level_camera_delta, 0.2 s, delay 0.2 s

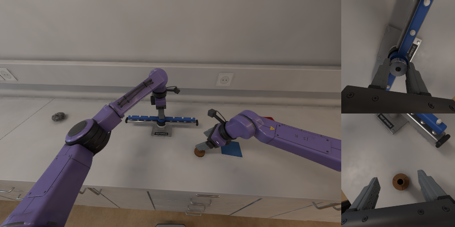R 151 466 328, -44 85 30, 57 0 82, 80. L -52 450 489, 0 100 0, 15 0 -99, 35. Base. Camera 572, 0 67 74, 100 0 0

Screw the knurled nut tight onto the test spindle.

R500500499 L498500500500417500510 B500500500
